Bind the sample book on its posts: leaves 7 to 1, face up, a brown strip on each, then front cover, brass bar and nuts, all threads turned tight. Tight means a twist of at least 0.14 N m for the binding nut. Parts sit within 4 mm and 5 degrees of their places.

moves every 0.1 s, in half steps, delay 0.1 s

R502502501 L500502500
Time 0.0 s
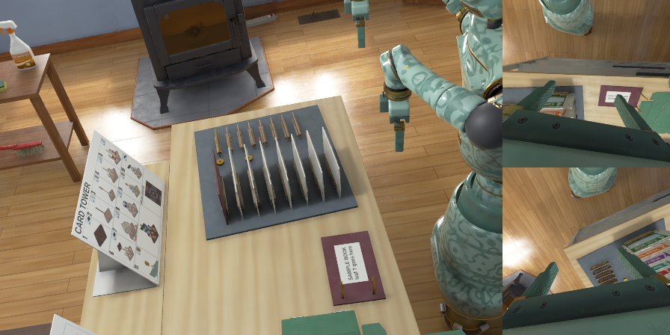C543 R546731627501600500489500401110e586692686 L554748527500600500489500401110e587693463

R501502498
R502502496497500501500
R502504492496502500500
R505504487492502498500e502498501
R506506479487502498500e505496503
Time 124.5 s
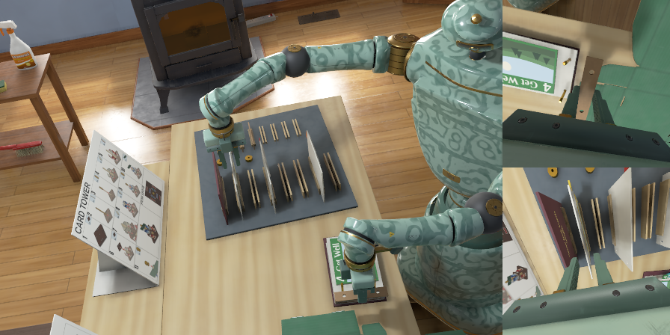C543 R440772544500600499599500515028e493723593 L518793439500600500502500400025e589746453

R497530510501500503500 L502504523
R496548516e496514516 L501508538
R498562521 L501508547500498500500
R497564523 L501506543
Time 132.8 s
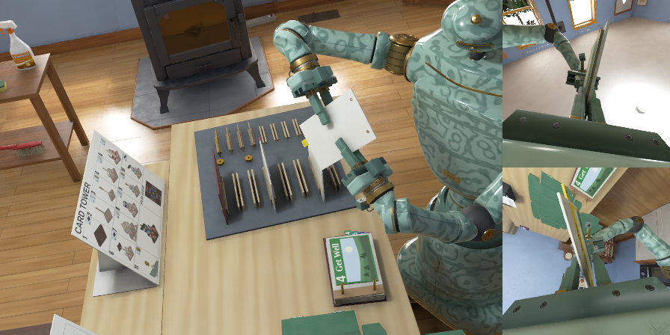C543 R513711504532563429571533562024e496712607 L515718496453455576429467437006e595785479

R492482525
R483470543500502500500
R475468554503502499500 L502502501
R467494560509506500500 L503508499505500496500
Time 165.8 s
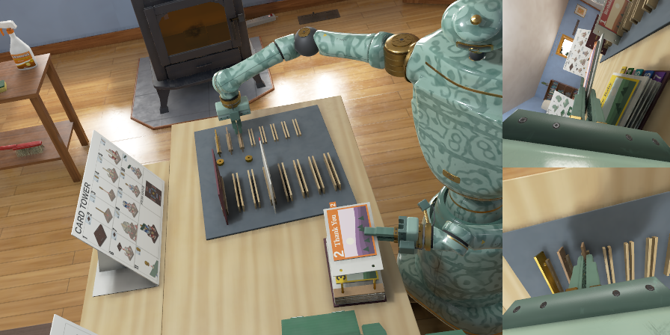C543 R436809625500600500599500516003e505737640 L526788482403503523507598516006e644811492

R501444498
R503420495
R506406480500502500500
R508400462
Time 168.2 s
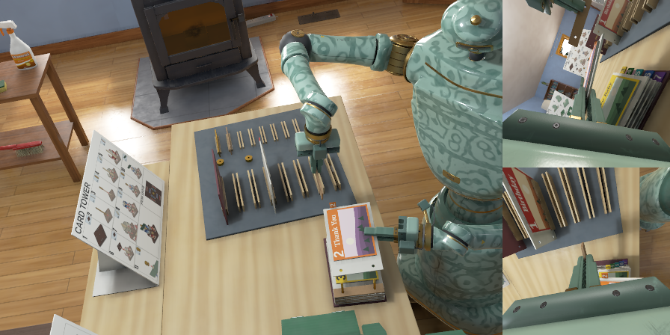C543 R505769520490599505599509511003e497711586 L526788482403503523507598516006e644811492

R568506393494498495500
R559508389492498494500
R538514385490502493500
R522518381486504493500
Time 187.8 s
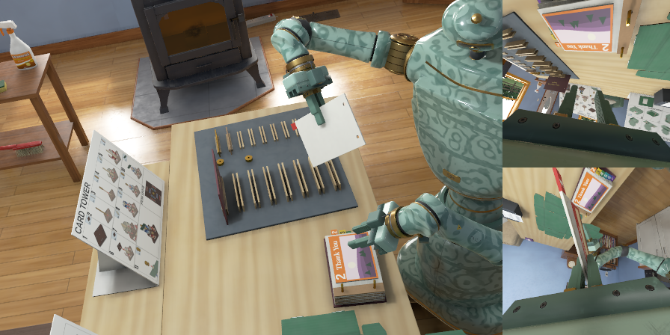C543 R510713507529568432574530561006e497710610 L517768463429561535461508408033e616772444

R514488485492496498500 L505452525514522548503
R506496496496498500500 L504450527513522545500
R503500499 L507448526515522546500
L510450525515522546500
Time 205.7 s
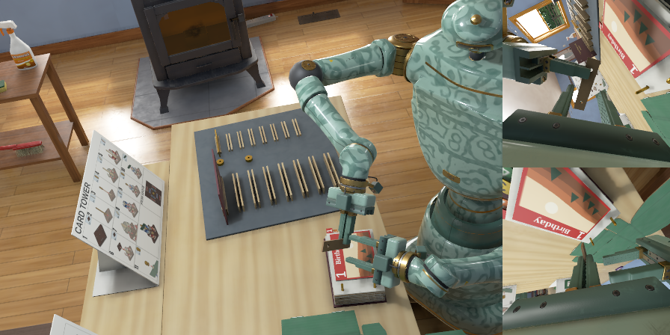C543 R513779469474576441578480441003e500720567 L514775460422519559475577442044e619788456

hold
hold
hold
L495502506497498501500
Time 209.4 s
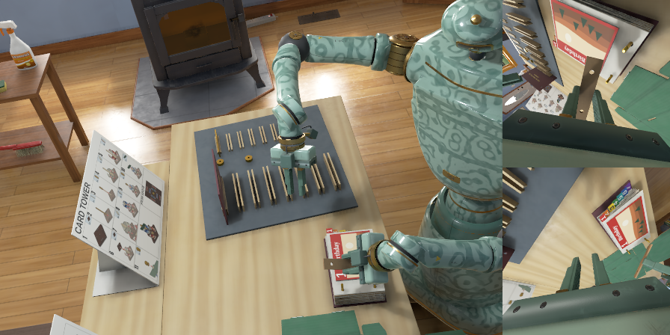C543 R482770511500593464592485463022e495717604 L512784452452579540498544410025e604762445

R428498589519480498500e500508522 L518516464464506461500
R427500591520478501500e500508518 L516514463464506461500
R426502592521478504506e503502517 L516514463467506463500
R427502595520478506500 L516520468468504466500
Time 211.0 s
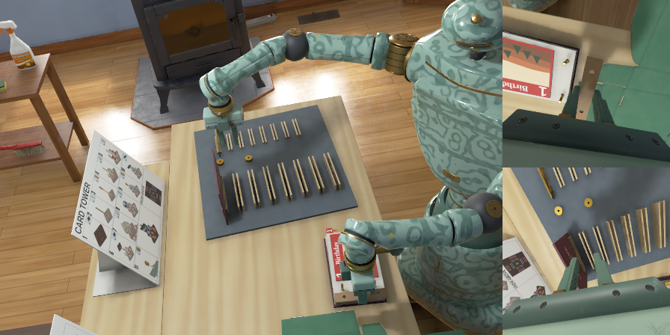C543 R439769564500600500600500502028e495721611 L518793438500600500502500400025e588747454

L502504523
L501506537
L501508547500498500500
L501508543
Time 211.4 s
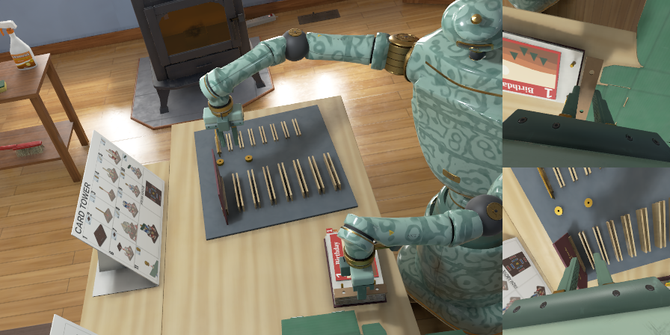C543 R439769564499600500600501502028e495721611 L518794444500600499502499400025e590750454

L502506532
L501506516
L500510504
L501516503
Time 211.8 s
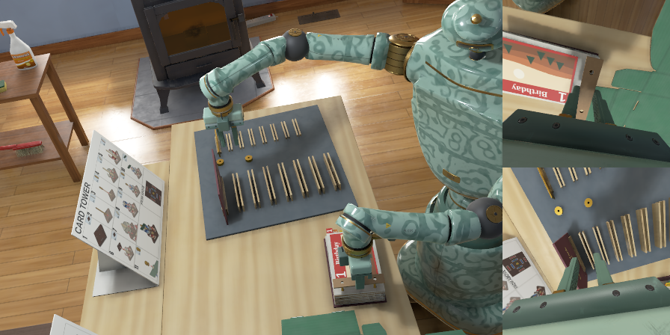C543 R439769564499600500600501502028e495721611 L518796450500600500502500400025e590752454

L502520501
L500520500
L500516500
L502510501
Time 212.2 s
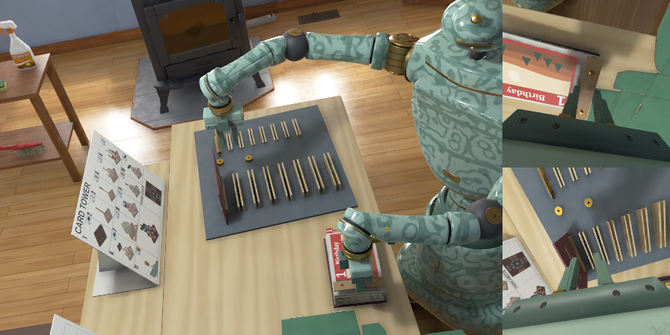C543 R439769564499600500600501502028e495721611 L518799450500600500502500400025e590753455

R502500501 L502506501
hold
L500502500
hold
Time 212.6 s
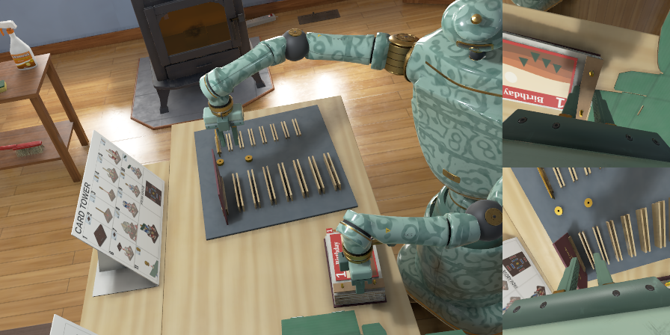C543 R439769564499600500600501502028e495720611 L518801450500600500502500400025e590754455

hold
L502506501
L502510501500500500510
L500508500500500500508
L500504500
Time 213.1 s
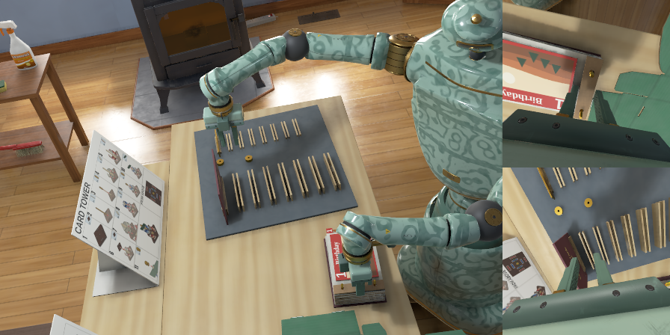C543 R439769564499600500600501502028e495721611 L518802450500600500502500400033e590755455

hold
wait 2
L502500501
L502492501
L502478501
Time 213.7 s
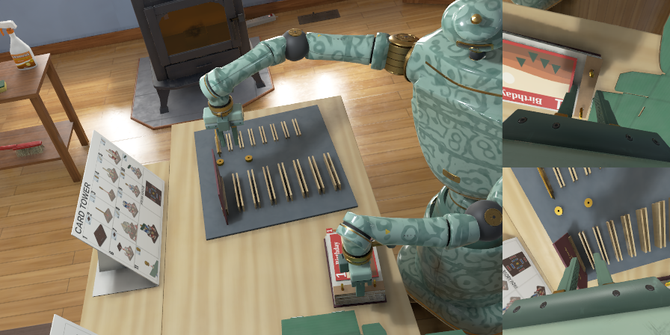C543 R439769564499600500600501502028e495720611 L518802450500600500503500400033e590755455

L501460503501502503500
L500448504502504505500
L501454512505508516500
L499470520511512528500
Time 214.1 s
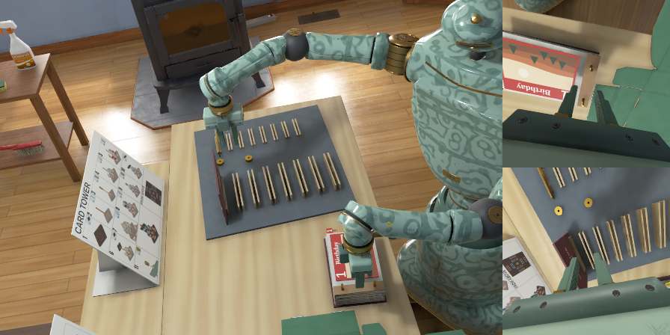C543 R439769564499600500600501502028e495720611 L518792451496600501500501400033e590751453

L498480526515518537500e548546473
L497480532517522542500
L498480535516522544500
L499478533518522545500
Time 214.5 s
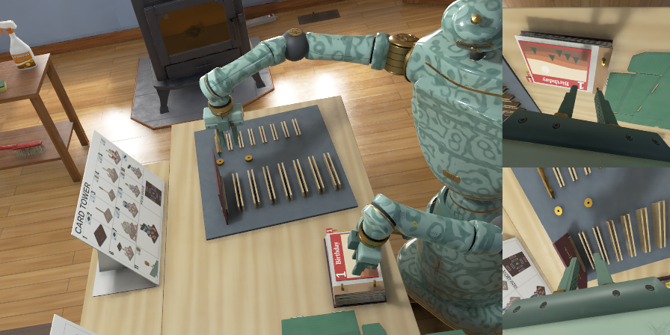C543 R439769564499600500600501502028e495721611 L517787457469594514484509402033e600760447

L499476533518522545500
L499476533518522545500
L501476534518522545500
L501474534517522547500
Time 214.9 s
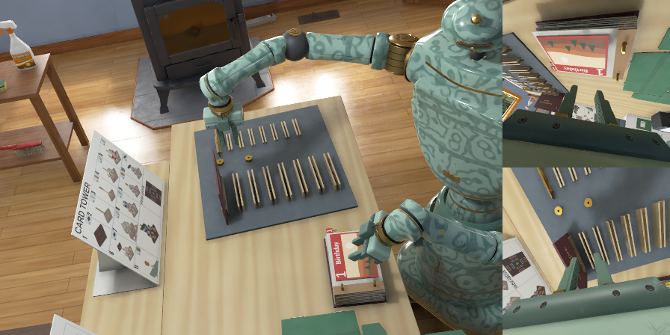C543 R439769564499600500600501502028e495721611 L517780465441573535462513409033e613775447

L502474535517522547500
L502474535518522545503e519554537
L503472533516522544500e512550542
L505472534516522544500
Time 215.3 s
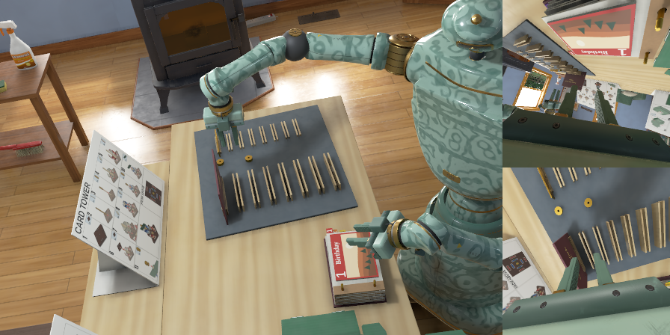C543 R439769564499600500600501502028e495721611 L517775472429547552445508417036e618784452

L508472533518522545500
L509472531518522545500
L509472531517522547500
L510472532517520547500
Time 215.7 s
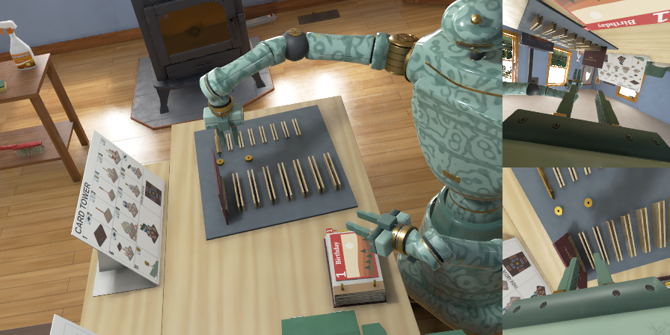C543 R439769564499600500600501502028e495721611 L519768479428515568431497428036e619793462

L510472532516520544500
L513472531516522544500
L512474529515522541500
L512480524512518538500
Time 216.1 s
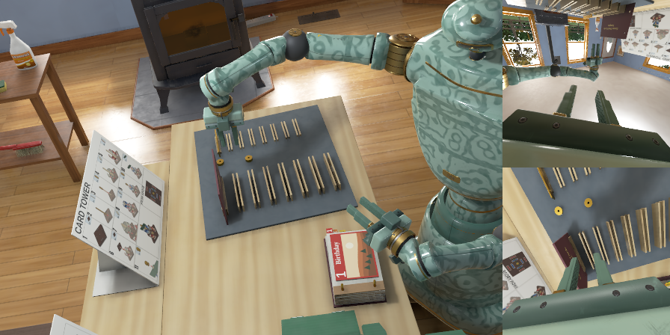C543 R439769564499600500600501502028e495721611 L521761486441482579424480438036e615797471

L509486518509512527500
L506492510504506513500
L503498504502504505500
hold
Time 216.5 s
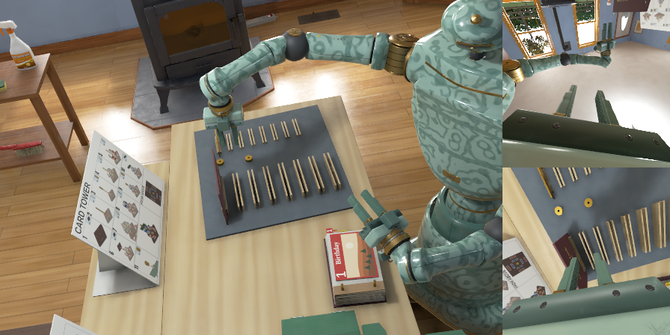C543 R439769564499600500600501502028e495721611 L523758489451469581423471443036e611797476

hold
hold
B501498503
B505494512
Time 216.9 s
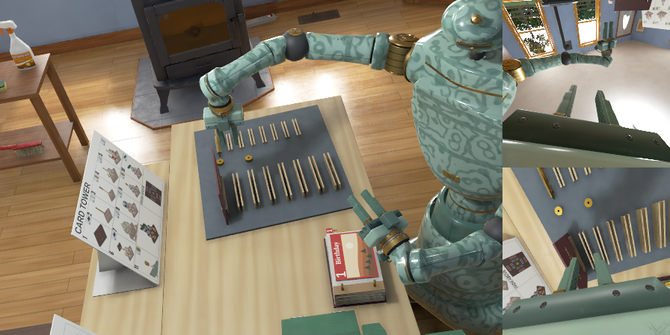C543 R439769564499600500600501502028e495721611 L523758489452468582423471443036e611796476

B511488524
B515483533
B516482536
B515484533
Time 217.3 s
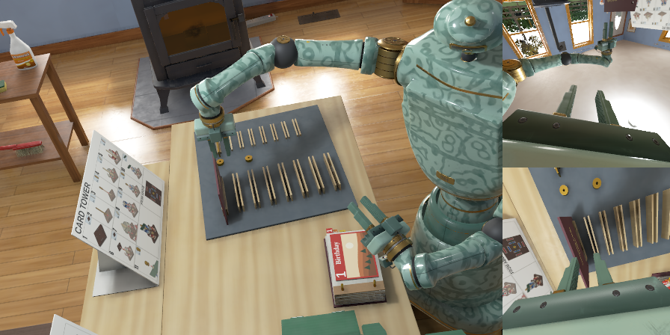C543 R432769550499600500600501510028e486721603 L521759482445468578428471437036e610796476

B511488525
B505494512
hold
hold
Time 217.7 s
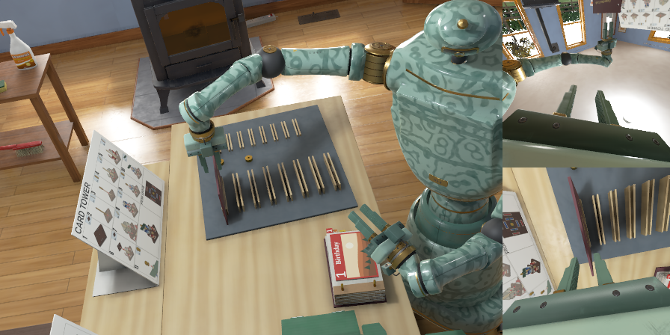C543 R427769539500600500599500516028e476721593 L521759476441468574432471433036e610796476

hold
hold
hold
hold
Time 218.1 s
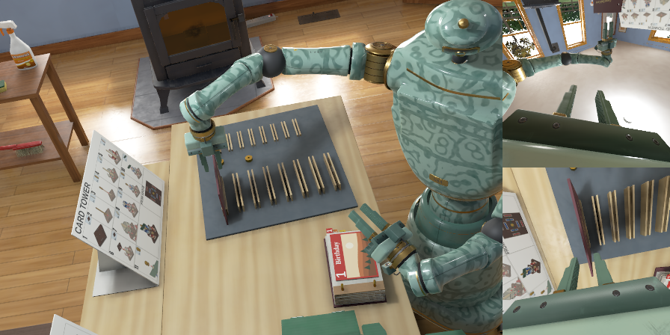C543 R428769539499600500599501516028e476721594 L521759477441468574432471433036e610796476

R502512505
R499528511
R497548519
R498562526
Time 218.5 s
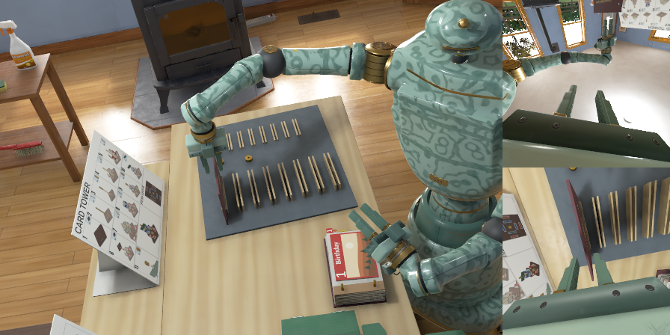C543 R428773541499600500599501516028e476722595 L521759477441468574432471433036e610796476

R497566528
R497558523
R499540515
R500524509
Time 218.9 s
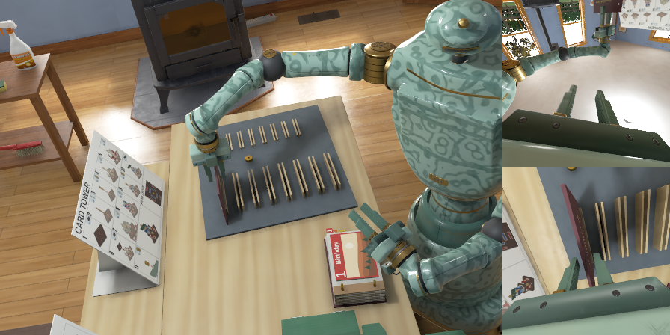C543 R427786546500600500599500516028e476728600 L521759477441468574432471433036e610796476

R502512505
hold
hold
R500500500500500500472
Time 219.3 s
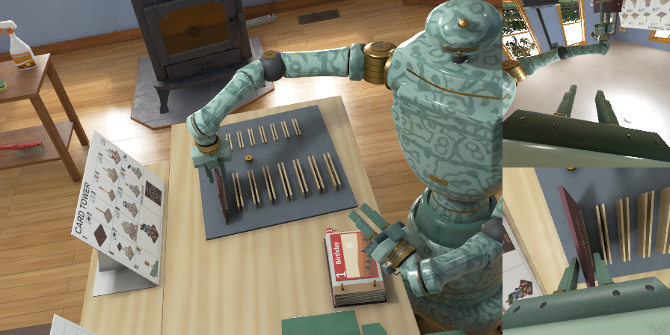C543 R427788547499600500599501516028e476729601 L521759477441468574432471433036e610796476

hold
hold
hold
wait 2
R502492501
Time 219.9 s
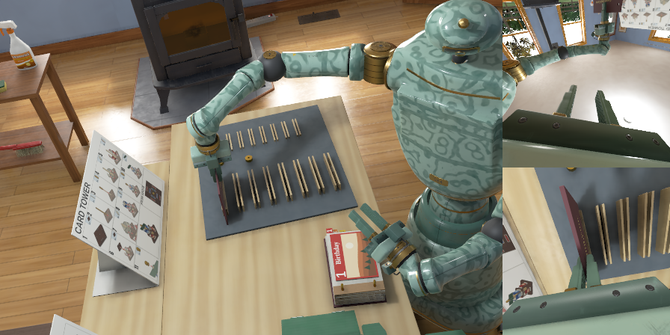C543 R427788547500600500599500516004e476729601 L521759477441468574432471433036e610796476

R502478501
R500454500
R500432500
R502416501
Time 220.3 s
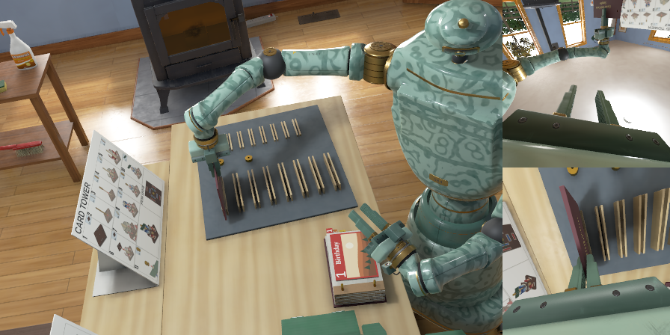C543 R427779547500600500599500516004e476726601 L521759477441468574432471433036e610796476

R503406499e505458491
R504408497498500499500e505454487
R511418492496498498500
R532436481488492496500
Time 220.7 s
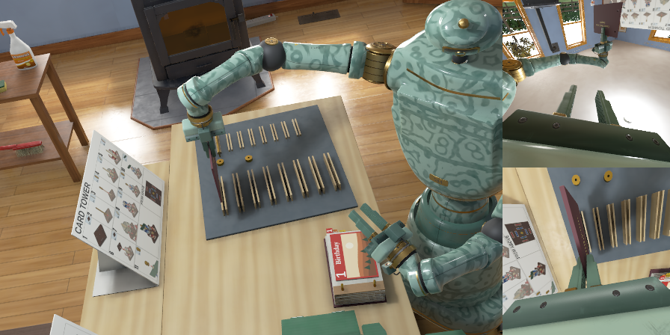C543 R427761547500600499599500516004e477719599 L521759477441468574432471433036e610796476

R555456467479486496500
R576476453473480495500
R591488441468476493500
R597492437464474491500
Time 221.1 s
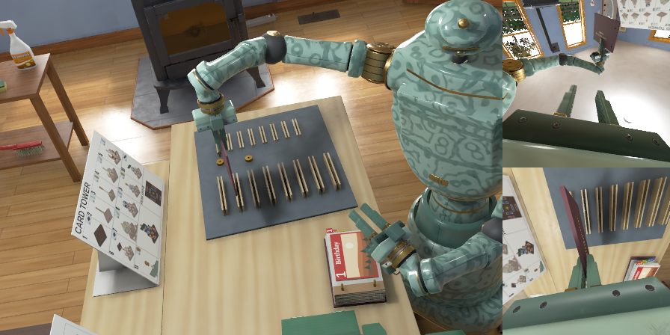C543 R440752538503599483596501528004e478716605 L521758477441468574432471433036e610796476

R599492438462474492500
R601490439462474492500
R601490439464474491500e504512522
R601490439463474493500
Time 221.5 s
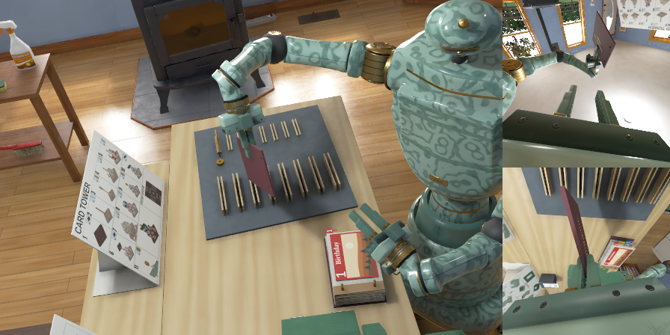C543 R462749525515590459589506545004e479721612 L521758477441468574432471433036e610796476

R600488441463474493500
R602488440463474493500
R602488442463474493500
R601488444463474493500
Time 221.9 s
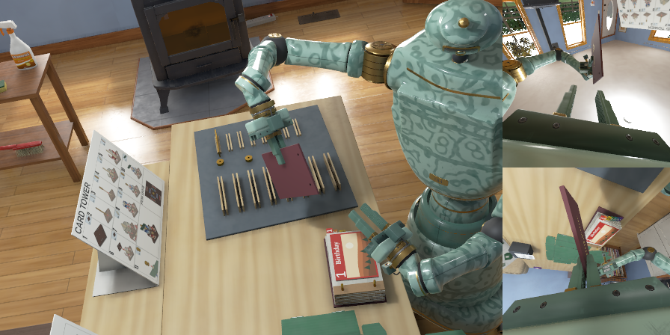C543 R487746510531573439578517560004e479725614 L521759477441468574432471433036e610796476

R594488447466476492500e494512481
R577490459471480494500
R556492470478486495500
R534496481486490497500
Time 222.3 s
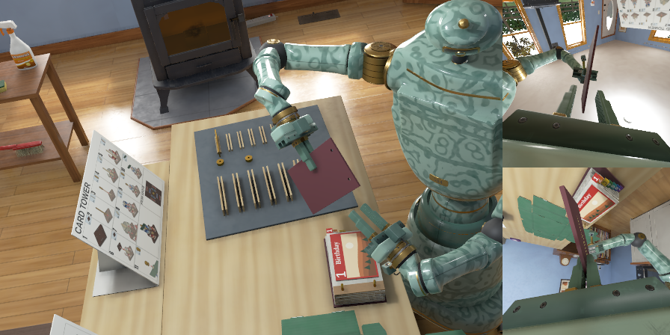C543 R502744502542559431570527566004e478727611 L521759476441468574432471433036e610796476

R515500492
hold
R503500499
R502500501
hold
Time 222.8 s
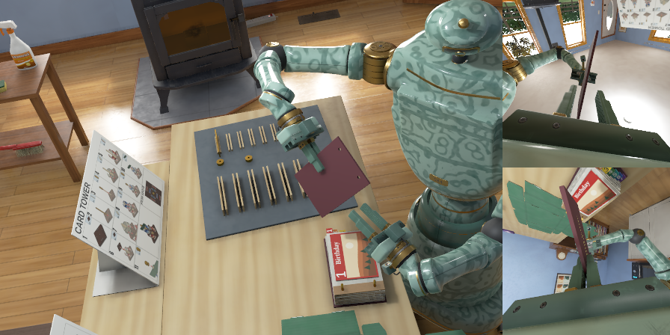C543 R506743500545556430568529567004e478728609 L521759477441468574432471433036e610796476

L499502502
L492500512
L484498523
R502502501498500499500 L469492538497500501500
L458488551
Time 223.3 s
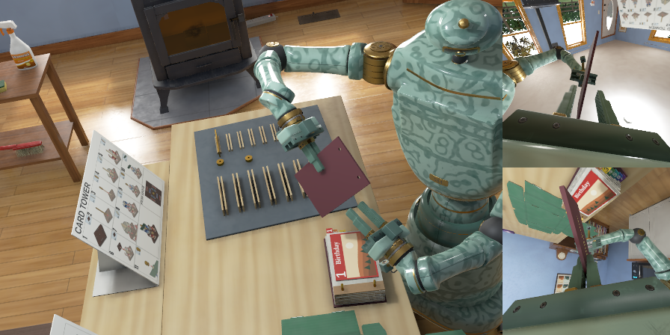C543 R506743500545556430568529567004e478728609 L518758480441468574432470433036e607796478

L460486552
L469486543
L481490528
L490496515
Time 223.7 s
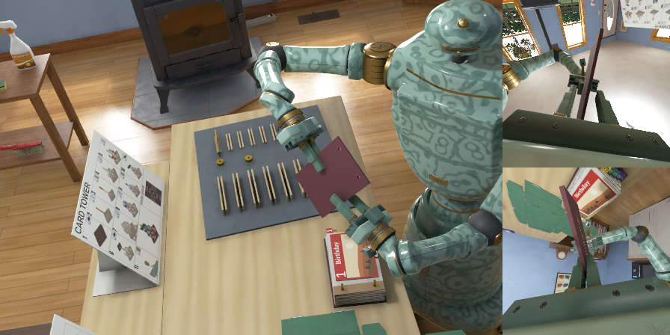C543 R506743500545555430568529567004e478728609 L511755489441469575432470434036e602795482

L495500506
L499500502
hold
L503502499500500500464
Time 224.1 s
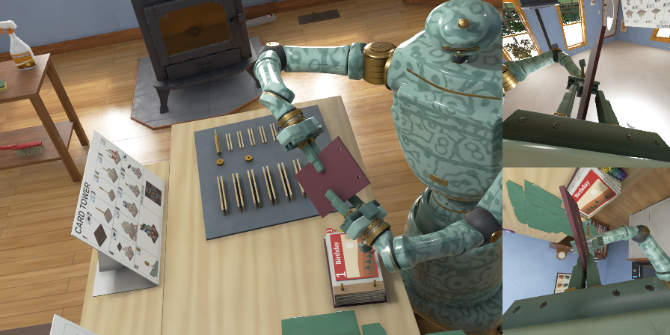C543 R506744500545555430568529567004e478728609 L509754491441469575432470434036e601795484

hold
hold
hold
hold
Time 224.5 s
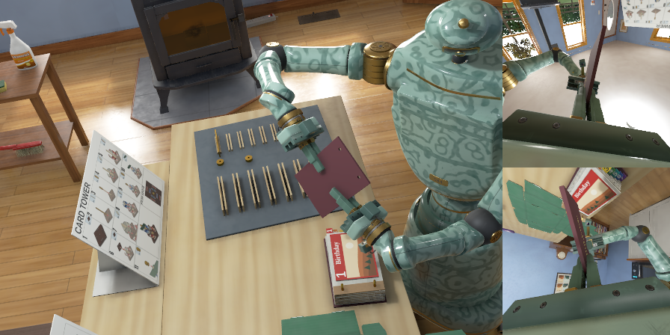C543 R506743500545555430568529567004e478729609 L509754491441469575432470434004e601795483

hold
R500500500500500500519
hold
hold
R502502501
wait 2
R498498508
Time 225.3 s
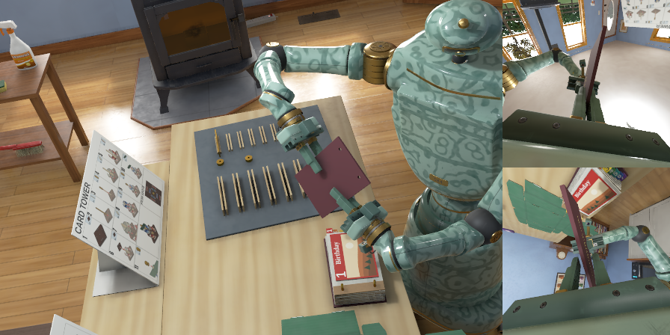C543 R506743500545555430568529567023e478728609 L509754491441469575432470434004e601795483

R491490518
R481478533
R469468547503500499500
R459476558506504501500 L502502501504500497500
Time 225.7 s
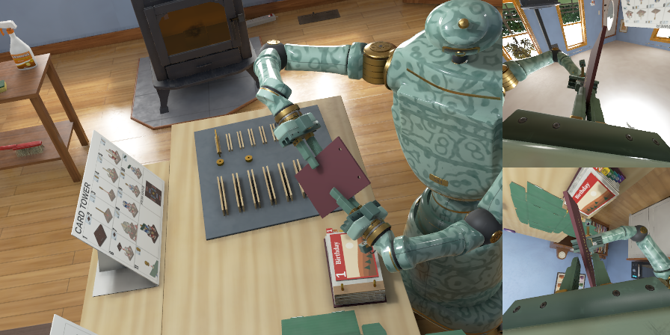C543 R503741503545555430568529567023e479728613 L509754491441469575432470434004e601795483

R449498564513510502500 L503504499508500493500
R439518572521514504500 L505510498516500486500
R426530579527518505500 L508514497526500480500
R421536585530520507500 L512516495533498474500
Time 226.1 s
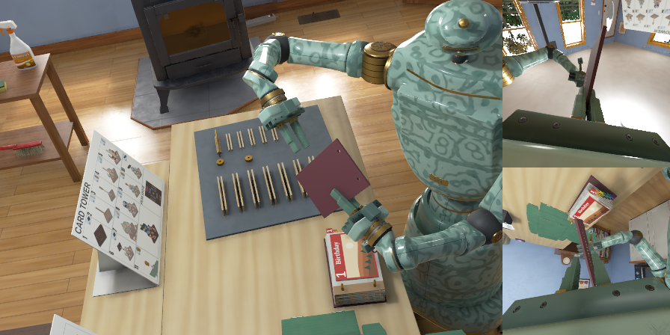C543 R490740519538564433573523564023e483728625 L510756491438467571430482431004e604797485

R420538587530520507500 L513520496536498469500
R419538589531522505500 L514522494539498468500
R421538590531522505500 L513522493540498469500
R421538590530522507500 L513522493541498467500e537522524
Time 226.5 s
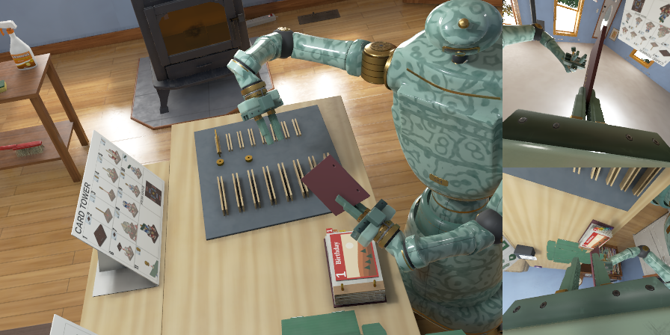C543 R474747536527577443581514557023e486729631 L512759490430465562431514429004e611802488

R420538591532520507500 L514524494540498466500e537520519
R420536591532520507500 L514524494539498468500e538516513
R419536589531522505500 L513524493539498468500e540514509
R420536591531522505500 L513524493539498468500
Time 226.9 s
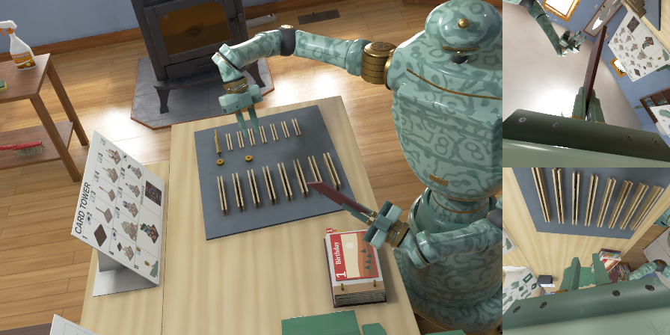C543 R456754556516590458589506546023e488730634 L515764488419467549441552438004e620806492

R420536591532522507500 L514526494541498467500
R421536592532522507500 L514526494541498467500
R421534592532520507500e490494488 L514526494539498468500
R424536592530520507500e489494486 L513526496539498468500
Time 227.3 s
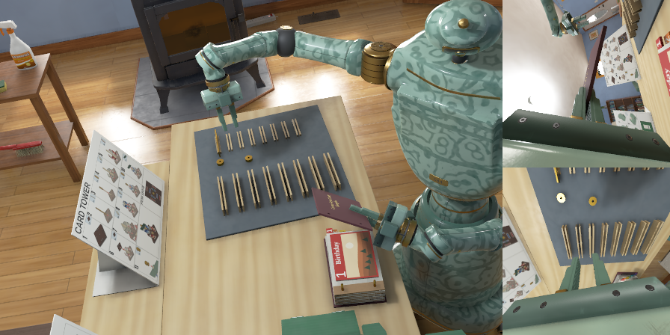C543 R436763578506598480596500529023e487729632 L518770486410477537462584461004e631808492

R429542594528518507500e492498485 L515528497541498467500e530504495
R441550593524514506500 L516530495541498467500e525504495
R458554586516510504500 L516530495539498468500e521502497
R472560582509506505500 L515534497538500470500
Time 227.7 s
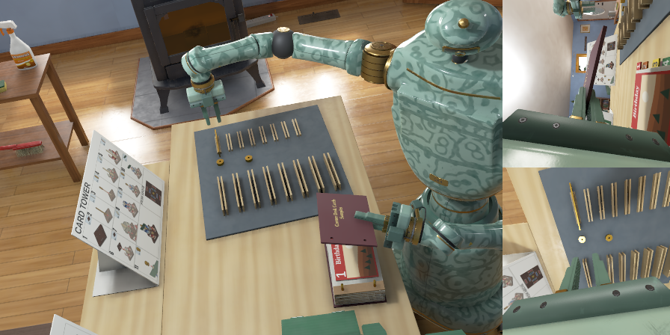C543 R422772598502600497598499518023e486730631 L521777485405491530487599489004e637809491

R482562574 L513540497533500474500
R488562568 L510540498526498480500
R489562566502500501500 L505538498516498486500
R491552558 L503530499508500493500
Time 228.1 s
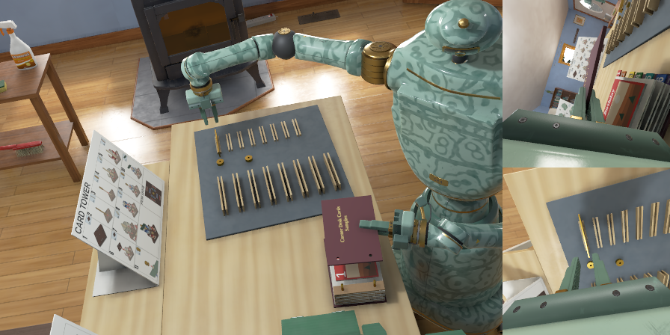C543 R418785614501600500599499516023e488733634 L524785484404502528505599512004e641809491

R494540546 L502522501
R499526529 L502512501
R500514513
hold
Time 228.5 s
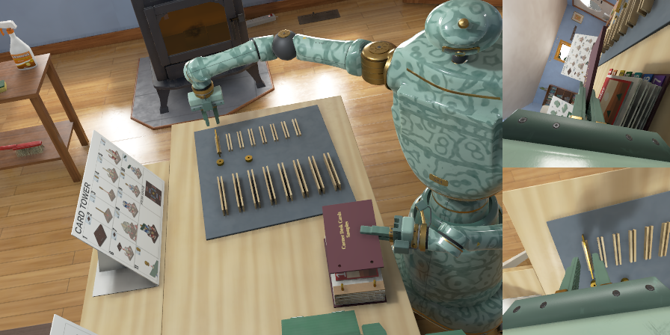C543 R417793622501600500599499516023e488734634 L524788484404503528507599514004e641809492

hold
hold
R500512500
R500528500
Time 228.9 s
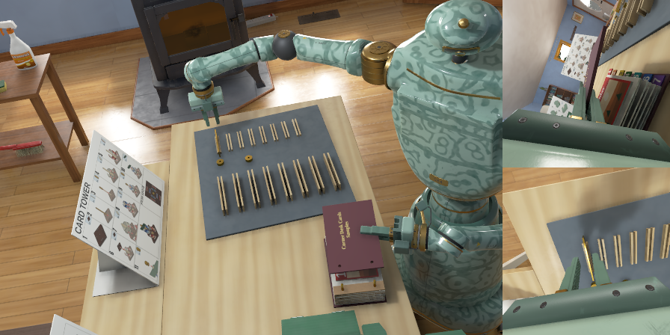C543 R417794622500600500599500516023e488734634 L524788484404503528507599514004e641809492

R500546500
R500556500
R500554500
R500544500
